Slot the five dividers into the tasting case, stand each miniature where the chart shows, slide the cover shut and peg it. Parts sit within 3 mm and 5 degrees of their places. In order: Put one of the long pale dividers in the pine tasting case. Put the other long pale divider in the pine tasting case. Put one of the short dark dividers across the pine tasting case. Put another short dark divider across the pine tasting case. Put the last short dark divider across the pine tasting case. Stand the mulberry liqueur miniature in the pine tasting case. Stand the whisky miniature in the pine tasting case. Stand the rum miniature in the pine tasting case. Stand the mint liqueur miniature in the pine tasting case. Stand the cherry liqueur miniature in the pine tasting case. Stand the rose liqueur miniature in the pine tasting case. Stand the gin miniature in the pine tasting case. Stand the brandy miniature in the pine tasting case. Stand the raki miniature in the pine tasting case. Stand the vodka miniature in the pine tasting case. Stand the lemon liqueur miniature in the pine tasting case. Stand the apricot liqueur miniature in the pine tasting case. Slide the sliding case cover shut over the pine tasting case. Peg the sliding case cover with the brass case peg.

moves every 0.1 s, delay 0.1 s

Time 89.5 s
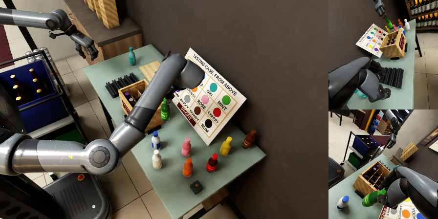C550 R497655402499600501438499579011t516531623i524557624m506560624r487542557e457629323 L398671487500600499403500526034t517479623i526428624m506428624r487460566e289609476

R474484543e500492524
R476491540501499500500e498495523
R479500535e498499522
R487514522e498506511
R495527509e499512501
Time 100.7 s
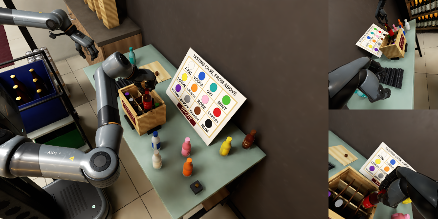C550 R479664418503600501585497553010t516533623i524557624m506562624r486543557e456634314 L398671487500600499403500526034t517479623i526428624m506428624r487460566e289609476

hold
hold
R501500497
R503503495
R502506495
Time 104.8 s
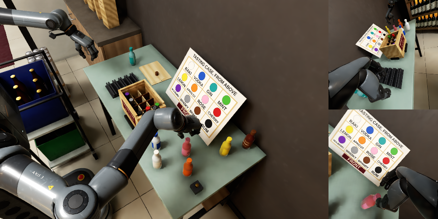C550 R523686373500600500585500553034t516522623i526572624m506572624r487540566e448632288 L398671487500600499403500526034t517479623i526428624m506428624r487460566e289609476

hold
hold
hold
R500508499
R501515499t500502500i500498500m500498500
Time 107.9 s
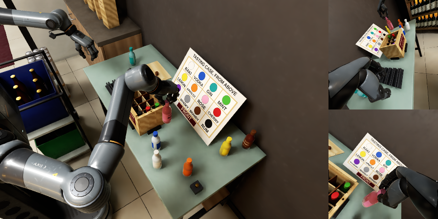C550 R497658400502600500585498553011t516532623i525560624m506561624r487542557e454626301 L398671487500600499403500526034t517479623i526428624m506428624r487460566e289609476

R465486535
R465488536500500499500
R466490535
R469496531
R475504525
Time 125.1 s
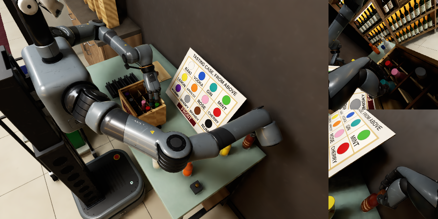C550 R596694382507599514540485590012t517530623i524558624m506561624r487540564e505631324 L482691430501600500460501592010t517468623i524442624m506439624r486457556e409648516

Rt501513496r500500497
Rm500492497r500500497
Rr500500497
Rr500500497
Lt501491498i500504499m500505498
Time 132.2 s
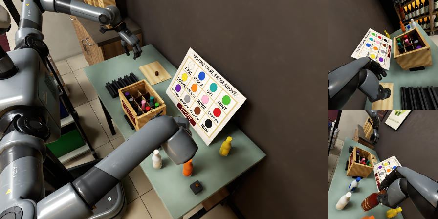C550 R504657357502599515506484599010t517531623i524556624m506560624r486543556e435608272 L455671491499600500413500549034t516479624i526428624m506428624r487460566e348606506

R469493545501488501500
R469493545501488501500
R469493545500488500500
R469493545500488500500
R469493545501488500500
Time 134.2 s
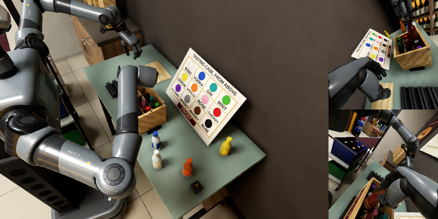C550 R463666419492599514452484586010t517531623i524556624m506560624r486543556e468632306 L455671491499600499413500549034t516479624i526428624m506428624r487460566e348606506

R501498495
R501499493
R501503494
R500509497
R499514500e499503498
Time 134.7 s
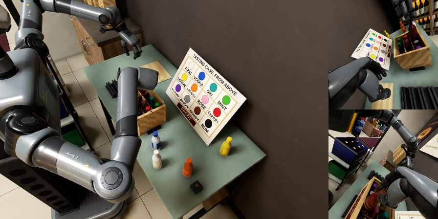C550 R463667417492599515452483586010t517531623i524557624m506560624r486543556e466632303 L455671491499600499413500549034t516479624i526428624m506428624r487460566e348606506

R498520503e500505502
R498529505e500511504
R498537505499500499500e500515505
R498536504495500497500m500488494e503509511
R498529503491500494500e505503514
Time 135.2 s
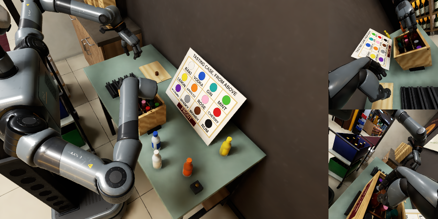C550 R462684419494599511452487587010t517531623i524557624m506560624r486543556e467637306 L455671491499600499413500549034t516479624i526428624m506428624r487460566e348606506

R499520502491500494500
R499514501493500496500
R499512500496500498500
R500510500
R500505499
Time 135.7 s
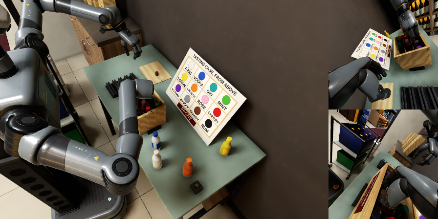C550 R462692419500600500451499587010t517531623i524556624m506560624r486543556e469638311 L455671491499600499413500549034t516479624i526428624m506428624r487460566e348606506

R499503499
hold
hold
Rt501515496i500496499m500492497
R500502499t500505499i500499500m500497499
Rt500499500i500501500m500501500
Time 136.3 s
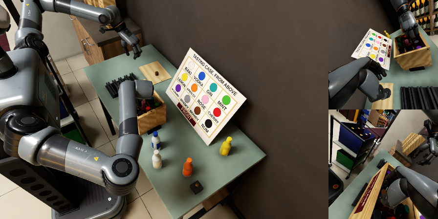C550 R462692419500600501451499587011t517531623i524556624m506560624r486543556e469638311 L455671491499600499413500549034t516479624i526428624m506428624r487460566e348606506

R500501500
R500492500t500499500i500502500m500502500
R500480499t500501500i500501500m500501500
R501472496t500498500i500503500m500503500
R504471489t500492499i501512500m500509500r500499504
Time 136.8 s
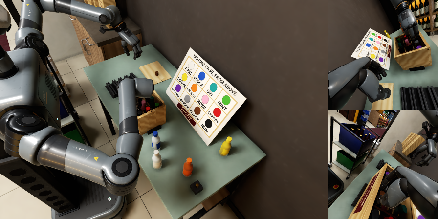C550 R462687419500600500451500587015t517529624i524558624m506562624r486543556e469635310 L455671491499600499413500549034t516479624i526428624m506428624r487460566e348606506

R511479476500499500500t500493500i501513501m500509501r500499505
R517487463500498500500t500495500m500507501r500500506e489485471
R520494456500497500500i500504500r500499506
R521499453499497500500i500502500
R522502453499497500500r500499503
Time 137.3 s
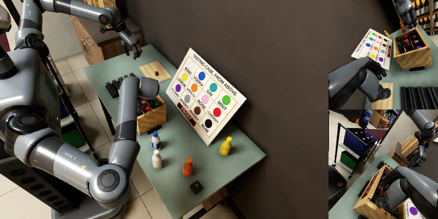C550 R470679402501600501449500586033t517521623i526571625m506572625r487541564e462629295 L455671491499600499413500549034t516479624i526428624m506428624r487460566e348606506

R522503453499497500500
R522504454499497500500r500500501
R522505454499497500500e483488480
R522506453500497500500e483488482
R521507454500497500500e483490484
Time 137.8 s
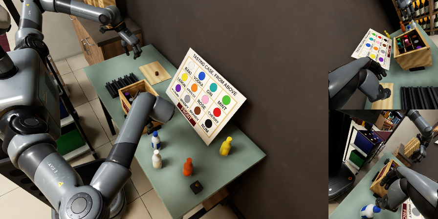C550 R481680376501600500444500583034t517521623i526572625m506572625r487541566e451623282 L455671491499600499413500549034t516479624i526428624m506428624r487460566e348606506

R519508458499497500500e488495489
R517509464e492496493
R511512477499499500500
R505513489
R502508497
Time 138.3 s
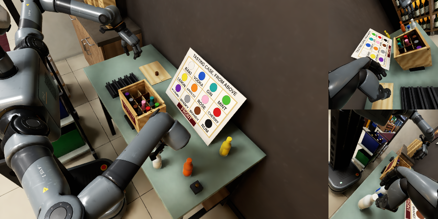C550 R489686357501600500441500581034t517521623i526572625m506572625r487541566e447622278 L455671491499600499413500549034t516479624i526428624m506428624r487460566e348606506

hold
hold
hold
R498508499
R497516500t500503500i500497500m500497500
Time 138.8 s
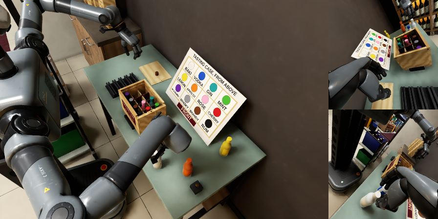C550 R489688357501600500441501581034t517521623i526572625m506572625r487541566e447622278 L455671491499600499413500549034t516479624i526428624m506428624r487460566e348606506

R497518500t500505500i499494500m500495500
R499515500m500495500
R500509500t500504500i499494500m500495500
Rt500504500i499494500m500495500
Ri499494500m500495500
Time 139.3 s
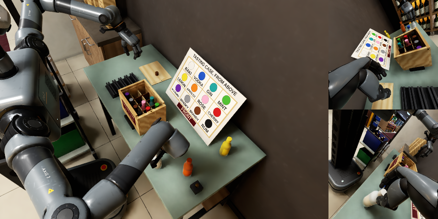C550 R489695357501600500441501581020t517527623i525564625m506565625r487541566e447625278 L455671491499600499413500549034t516479624i526428624m506428624r487460566e348606506

Rt500504500i499494500m500495500
Rt500504500i499494500m500495500
Rt500499500i499493500m500499500
Rt500502499i500498499m500498499
Rt501510498i500496498m500495498r500500499
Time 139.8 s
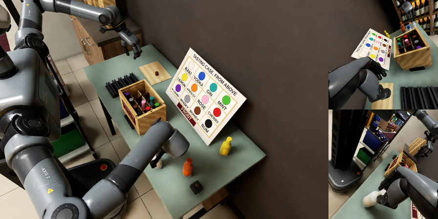C550 R489695357501600500441501581014t517528624i524556626m506561625r487541566e447625278 L455671491499600499413500549034t516479624i526428624m506428624r487460566e348606506

R500500500t502517495i500494497m500493497r500500497
Rm500493497
R500498500t501515496i499492498m500492497r500500497
R500487500i499492497r500500497
R499474501m500491496
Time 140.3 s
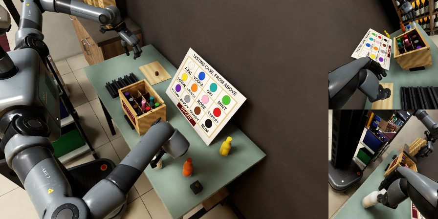C550 R489693357501600500441501581011t517531623i524556625m506561625r487541562e447624278 L455671491499600499413500549034t516479624i526428624m506428624r487460566e348606506

R498461504500499500500r500500497
R497452507t501516495
R497449512t502518494i499492497m500490496r500501497
R495451518t502520493i499491496m500489495e506487507
R493455526500499501500t502521493r500501498
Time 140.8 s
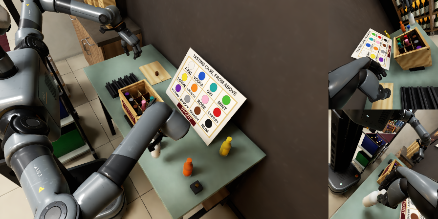C550 R487668362501600500440501580010t517531623i524556625m506560625r487542558e447617279 L455671491499600499413500549034t516479624i526428624m506428624r487460566e348606506

R492460534i499490496r500501499
R490468541i499491497r500501499
R489476545
R488484548501499500500
R488490551e524504533
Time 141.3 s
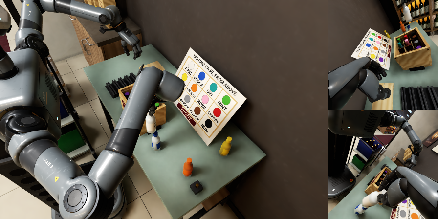C550 R482652385500600500439501579009t517532623i524555624m506560625r486543557e459619291 L455671491499600500413500549034t516479624i526428624m506428624r487460566e348606506

R487495552e522502535
R487498552501500500500
R487499552
R488500552501500500500
R488500552e512500543
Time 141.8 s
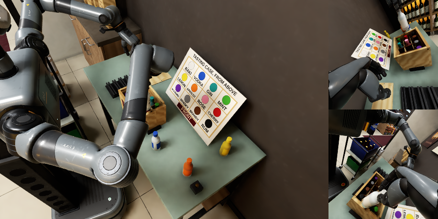C550 R476651414500600500439500579009t517532623i524555624m506560625r486543557e471621314 L455671491499600500413500549034t516479624i526428624m506428624r487460566e348606506

R488501552501499500500e509498544
R488501552e506501546
R488502550502500500500e503500544
R489505545e500500539
R491506538
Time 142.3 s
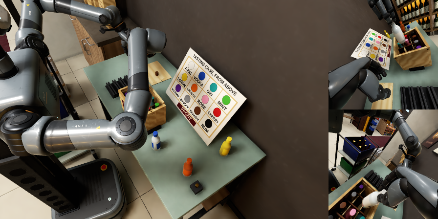C550 R469653444499600500438499578009t517532623i524555624m506560625r486543557e474620338 L455671491499600500413500549034t516479624i526428624m506428624r487460566e348606506

R495515523i499493497m500488494
R499523510
R501525501
R501521499
R501512499
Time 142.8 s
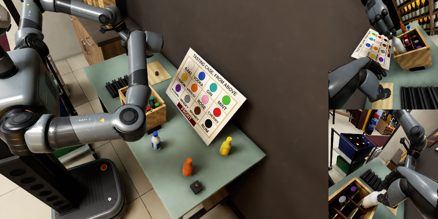C550 R469664448499600501438499578009t517532623i524555624m506560625r486543557e474625344 L455671491499600499413500549034t516479624i526428624m506428624r487460566e348606506

hold
hold
hold
R502500502
R504502505
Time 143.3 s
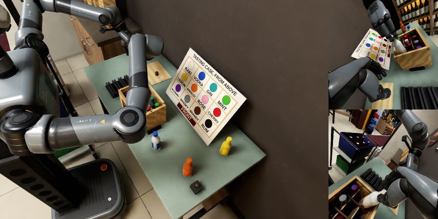C550 R469665449499600501438499578009t517532623i524555624m506560625r486543557e474626344 L455671491499600499413500549034t516479624i526428624m506428624r487460566e348606506

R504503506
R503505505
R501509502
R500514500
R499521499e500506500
